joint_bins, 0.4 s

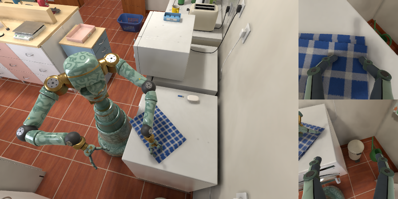R joints 71 55 -70 114 -129 49 -55, 485 -115 1002, 68 40 -62, 50 -86 0, 83, tips 0 -50 96, 0 49 97. L joints 79 31 -98 70 -134 48 -24, 579 160 863, 61 6 -79, 10 -100 0, 34, tips 0 23 96, 0 -22 97. Torso joints 388. Camera 770 20 1784, -49 26 -83, 51 86 -3

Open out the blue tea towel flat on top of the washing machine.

128 128 128 128 128 128 128 255 128 128 128 128 128 128 128 128 128 128 128 128 128 64 128 122 128 128 133 128 128
